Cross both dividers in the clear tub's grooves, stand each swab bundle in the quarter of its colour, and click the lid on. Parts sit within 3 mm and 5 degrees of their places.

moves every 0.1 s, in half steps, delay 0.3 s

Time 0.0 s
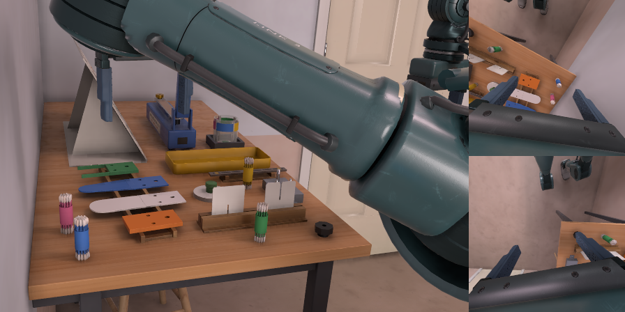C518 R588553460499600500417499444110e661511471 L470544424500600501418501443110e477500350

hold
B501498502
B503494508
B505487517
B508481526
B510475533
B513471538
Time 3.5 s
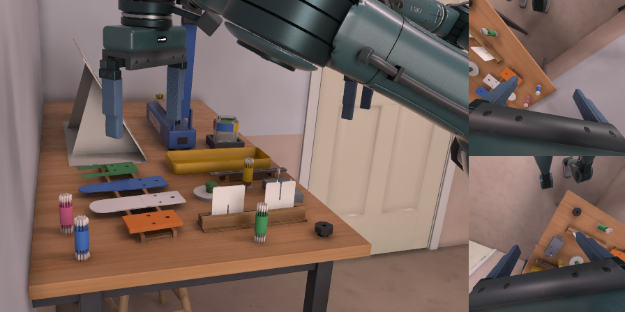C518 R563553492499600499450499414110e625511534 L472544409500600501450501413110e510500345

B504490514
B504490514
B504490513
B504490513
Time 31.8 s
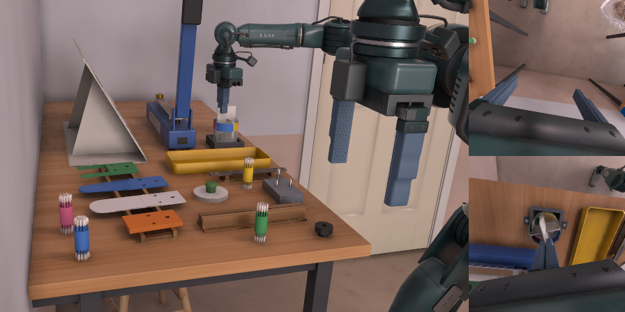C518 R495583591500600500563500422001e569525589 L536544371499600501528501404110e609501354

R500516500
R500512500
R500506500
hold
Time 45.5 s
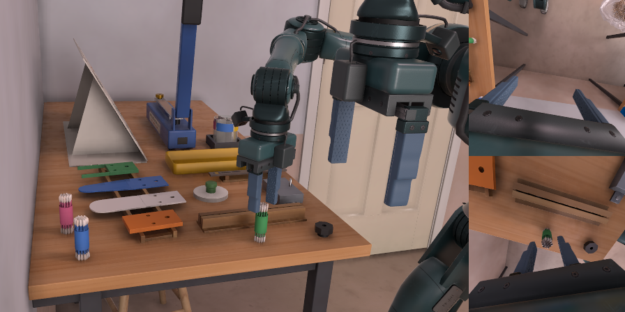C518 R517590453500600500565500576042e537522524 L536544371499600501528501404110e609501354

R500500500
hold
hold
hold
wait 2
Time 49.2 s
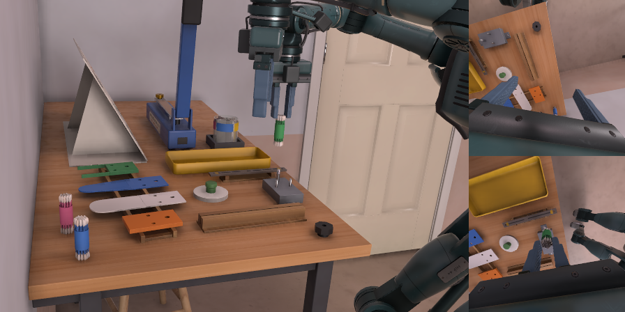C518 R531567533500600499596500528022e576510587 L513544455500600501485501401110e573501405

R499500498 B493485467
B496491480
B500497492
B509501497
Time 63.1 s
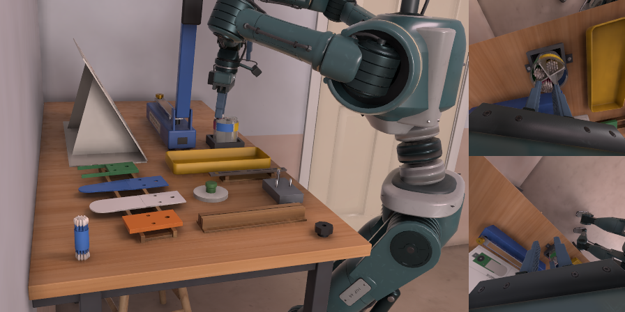C518 R507550639500600500597500478028e580506653 L493585595491600501487500401022e498514521

hold
hold
hold
hold
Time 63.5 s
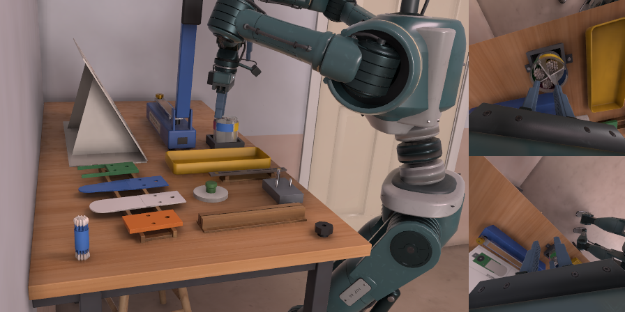C518 R507550639500600500597500478028e580506653 L493585595492600501487500401028e498514521

hold
L513484488500500500514
L527470472500498500500
L538464442502496499500
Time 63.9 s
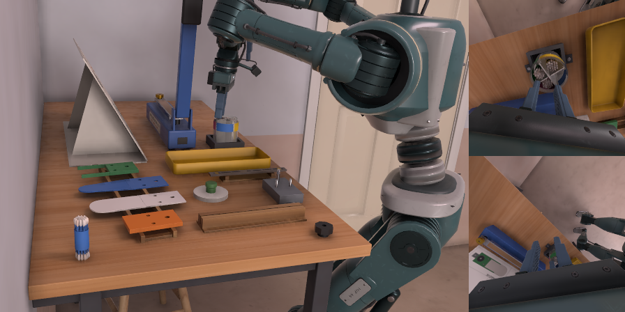C518 R507550639500600500597500478028e580506653 L493585595492600501487500401028e498514521

L539470417499492498500
L526478398499492498500
L508484392499492498500
L490490389499492498500e489482393
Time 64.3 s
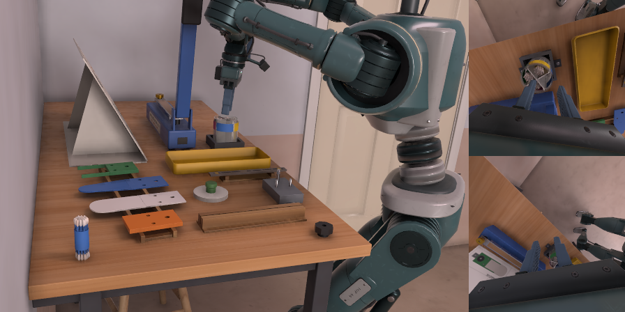C518 R507550639500600500597500478028e580506653 L499580586492600501489501401042e497509515

L476494390499494496500e495490391
L466496393499494496500
L461500395498494499500
L457502396498494499500
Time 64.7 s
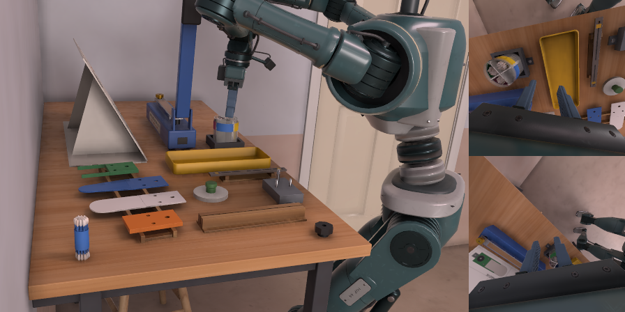C518 R507550639500600500597500478028e580506653 L500577563493600501495501400042e493504493

L453502397499494498500
L452502399499494498500e526520399
L454502399499494498500e533520408
L454502401498494499500e536522413
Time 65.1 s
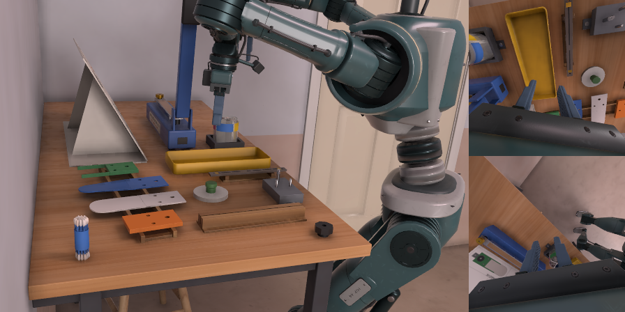C518 R507550639500600500597500478028e580506653 L491576541494600501499501400042e494506470

L454504399498494499500
L454504399500494500500
L455504398500494500500
L455502398498494499500
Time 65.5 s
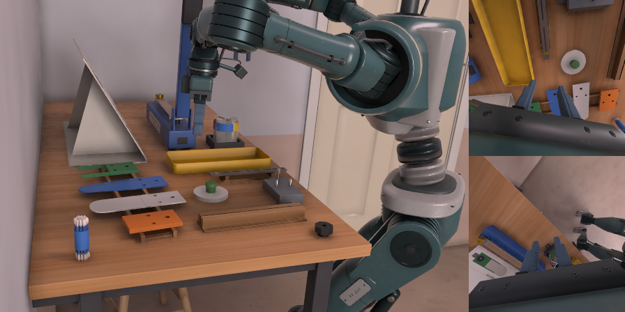C518 R507550639500600500597500478028e580506653 L481577519495600500503500400042e501511449

L456502400498494499500
L455504398500494500500
L457504398500494500500
L457506398499494498500
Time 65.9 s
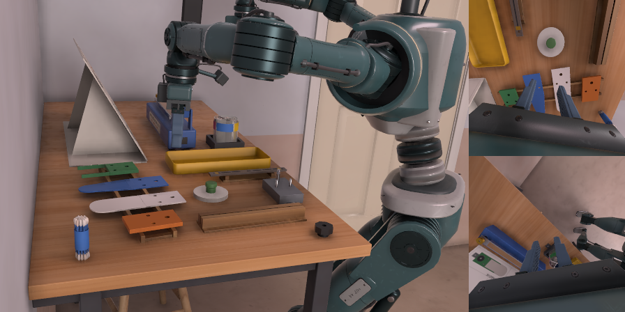C518 R507550639500600500597500478028e580506653 L472578497496600500507500400042e511519434

L458506400499494498500
L457504398498494499500
L459504397498494501500
L459506397500494500500
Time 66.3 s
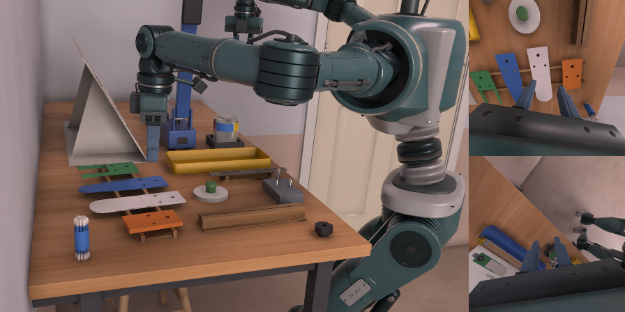C518 R507550639500600500597500478028e580506653 L462579475497600501512501401042e519525425

L459508397499492498500
L460510399499492498500
L461512405499490498500
L469512424498490501500e486490510
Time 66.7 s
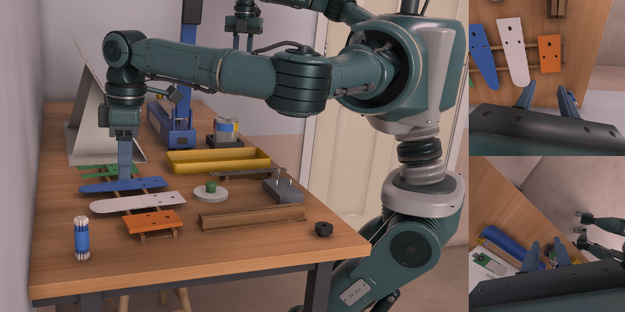C518 R507550639500600500597500478028e580506653 L454580453498600501516501401042e523529422

L477512448498490501500
L487508477
L496504493
hold
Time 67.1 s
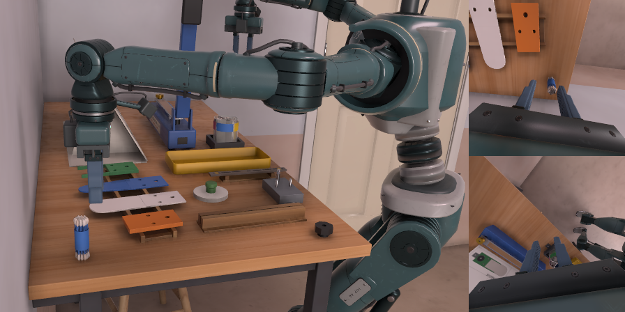C518 R507550639500600500597500478028e580506653 L447582434499600500523501403042e522528423

hold
L493506496
L487512491
L485516490499500498500
L487518491
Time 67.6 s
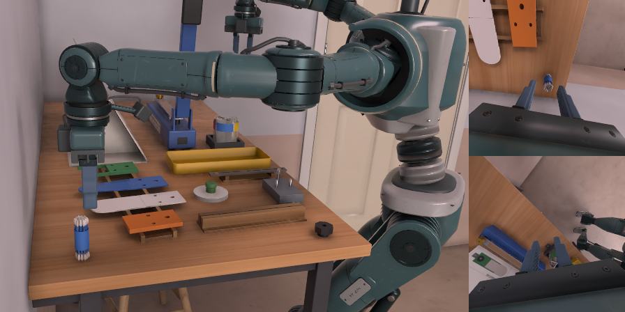C518 R507550639500600500597500478028e580506653 L446583432499600500525500403042e521527424

L490518494
L495520495
L497520497
L500520500
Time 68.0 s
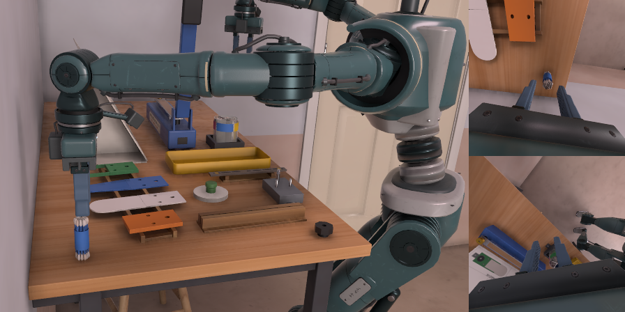C518 R507550639500600500597500478028e580506653 L443586430500600500525500403042e518526426

L500512500
hold
hold
hold
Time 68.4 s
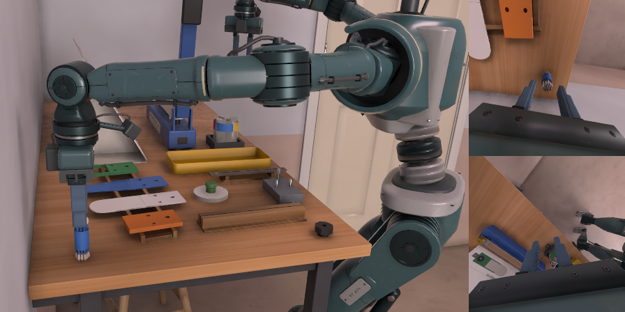C518 R507550639500600500597500478028e580506653 L442590430500600500525500403042e517527427

L500498500
L500496500500498500478
hold
L500500500500500500500
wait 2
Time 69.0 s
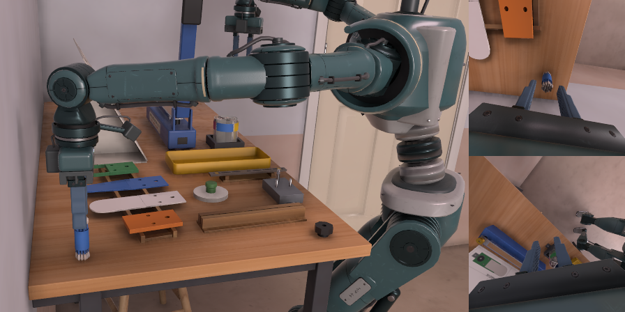C518 R507550639500600500597500478028e580506653 L442590430500600500525500403042e517527427

hold
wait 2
L501474504500498500500
L507448511
L522434533500494500500
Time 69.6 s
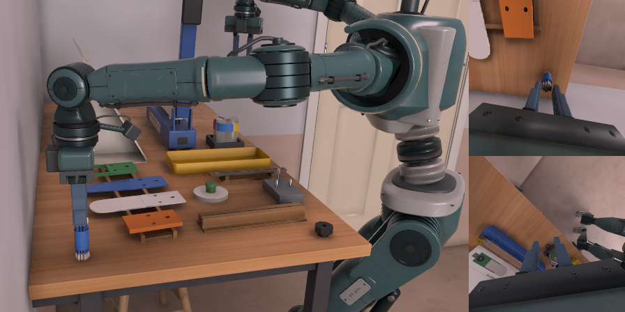C518 R507550639500600500597500478028e580506653 L442590430500600500525500403022e517527427

L538436556500492500500
L549450574500492500500
L556468584500492500500
L559482587500494500500
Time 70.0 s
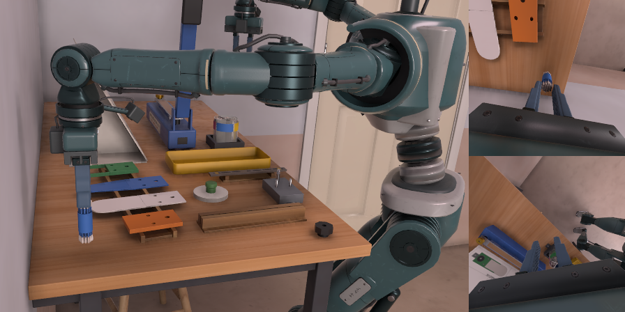C518 R507550639500600500597500478028e580506653 L444582433500600500528500404022e519526425

L562488589501494498500
L564494590501494498500
L563500593502494499500
L562504591
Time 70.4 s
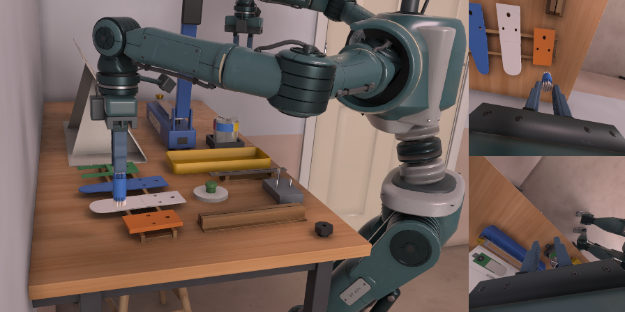C518 R507550639500600500597500478028e580506653 L455574450499600499533500405022e525528421

L562506591501496498500
L560506591501494498500
L558506592
Re499500498 L556506592502496499500e466476526
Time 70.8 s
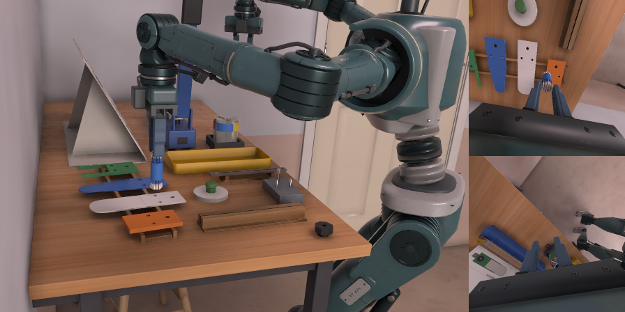C518 R507550639500600500597500478028e580506653 L469573469499600500536500407022e526529421

L555504595500494500500
L551500596500494500500
L547502597501494498500
L543500598502494499500e445458565
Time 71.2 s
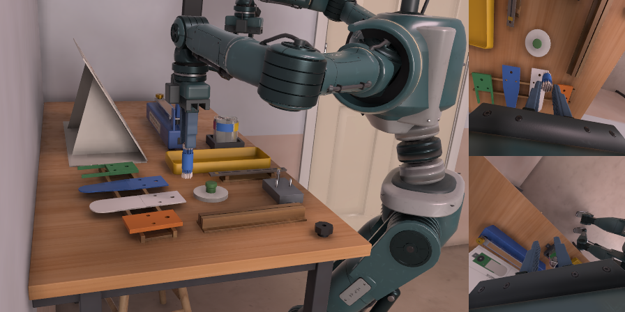C518 R507550639500600500597500478028e580506653 L481574489500600500539500408022e520526425

L540496601502494499500e445454577
L534492603502494499500e446458590
L531492604502494499500e450462599
L522490604502494499500e458464603
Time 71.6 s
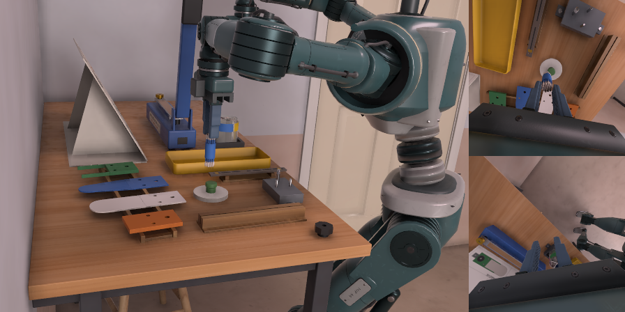C518 R507550639500600500597500478028e580506653 L492574509500600500544500410022e509518436

L518490605500494500500e465468607
L511486607500494500500e473472607
L504484607502494499500
L500480606502494499500
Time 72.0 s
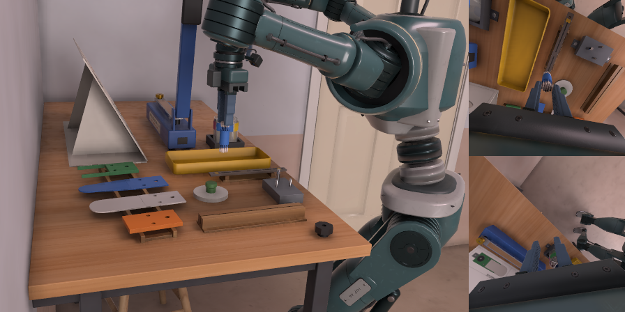C518 R507550639500600500597500478028e580506653 L498572531500600500548500412022e498509457

L496480605501494502500
L494480605501492502500
L494484605502492499500
L494488605502492499500e517496599
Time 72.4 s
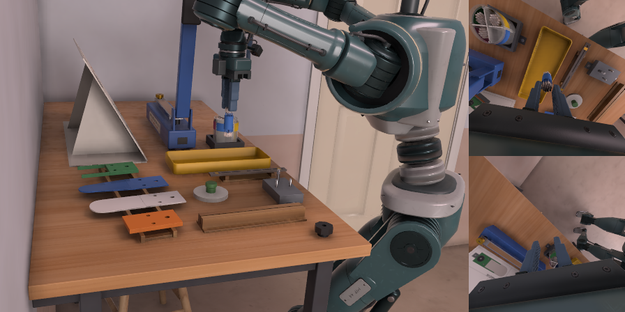C518 R507550639500600500597500478028e580506653 L500569554501600500552499414022e493504480

L494492599501490502500
L495502578501490502500
L495510551502492501500
L494510524502494501500
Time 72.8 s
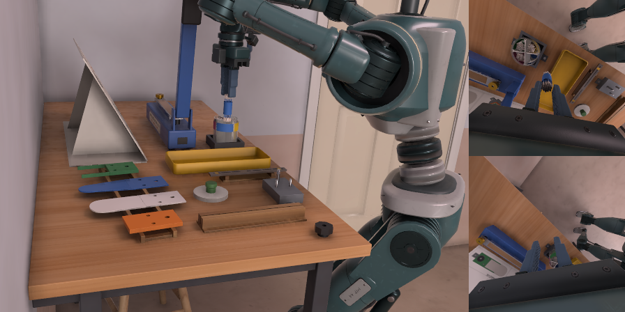C518 R507550639500600500597500478028e580506653 L499566577501600500557499418022e495503502

hold
hold
L500500500
L500500500
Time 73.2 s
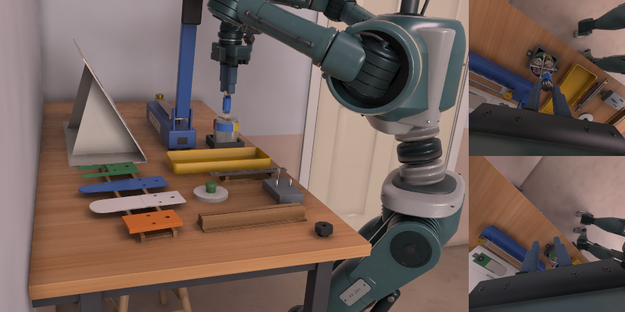C518 R507550639500600500597500478028e580506653 L498567589500600500562500421022e498505514

L500502500
L500506500498500499500
L500514500
L500520500
L500528500
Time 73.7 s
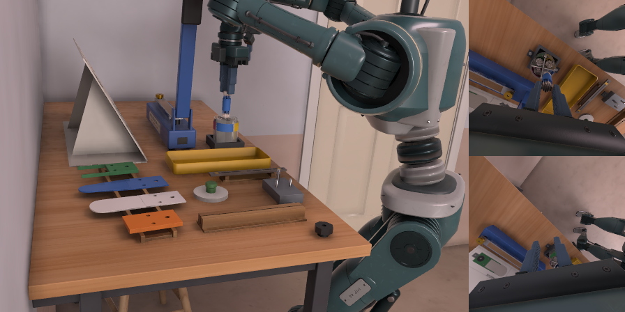C518 R507550639500600500597500478028e580506653 L498567589500600500562500421022e498505514

L500536500
L500548500
L500554500
L500548500
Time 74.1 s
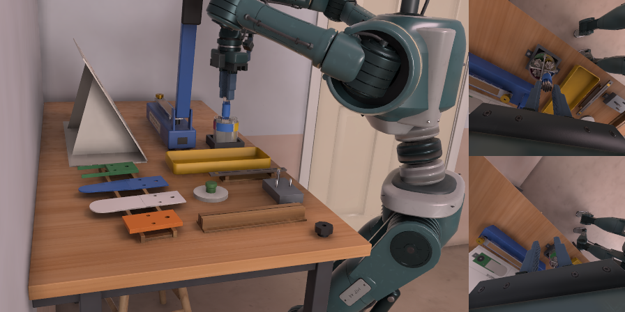C518 R507550639500600500597500478028e580506653 L498572589501600499562499421022e498507515

L502540499
L500528500
L500518500
hold
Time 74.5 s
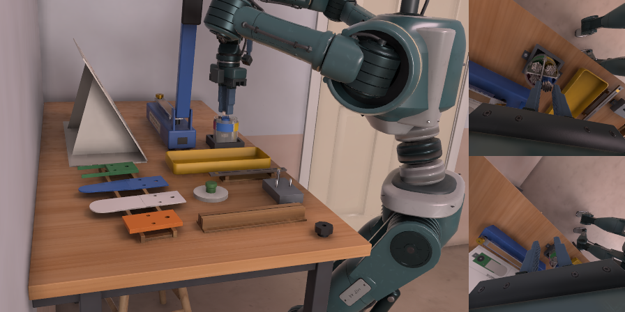C518 R507550639500600500597500478028e580506653 L498582589501600499562499421022e496512516

hold
hold
hold
L500500500502500499506
